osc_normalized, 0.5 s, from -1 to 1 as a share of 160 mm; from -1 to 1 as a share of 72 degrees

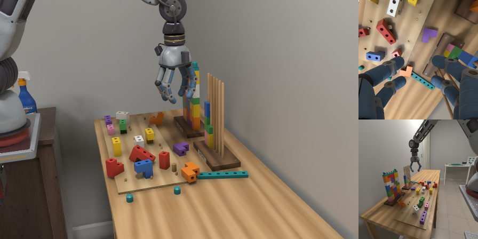R 782 -150 1051, 1 0 -100, 91 42 1, 42, tips 18 -29 146, 18 29 147, -18 29 147, -18 -29 147. Camera 498 -1220 1386, 24 91 -35, 96 -27 -4

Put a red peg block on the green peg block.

[-0.356, -0.193, -0.528, 0.003, 0.002, 0.224, 0.34, 0.000, 0.000, 0.000, 0.000, 0.000, 0.000, 0.000, 0.000, 0.000, 0.000, 0.000, 0.000]
